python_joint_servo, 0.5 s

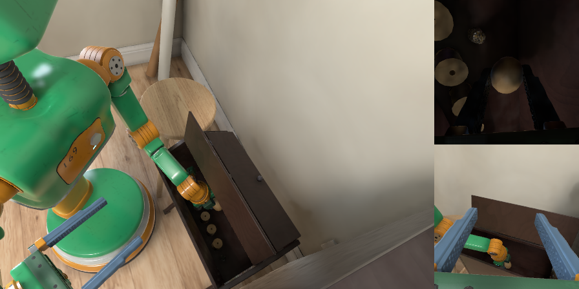R joints 7 34 40 137 -60 83 -21, 287 -112 793, 35 93 -7, 93 -35 -1, 80. L joints 18 -2 -25 63 -21 -68 -10, 420 155 341, 37 29 -88, 56 69 46, 41. Torso joints 444. Camera 428 -179 1245, -9 52 -85, 93 36 12
right.servo_j([0.131, 0.586, 0.698, 2.392, -1.055, 1.454, -0.367])
right.gripper.move(0.080)
left.servo_j([0.306, -0.034, -0.435, 1.100, -0.363, -1.181, -0.167])
left.gripper.move(0.041)
torso.move(0.444)

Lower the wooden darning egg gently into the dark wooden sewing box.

left.servo_j([0.344, -0.041, -0.432, 0.991, -0.365, -1.111, -0.144])
left.gripper.move(0.031)
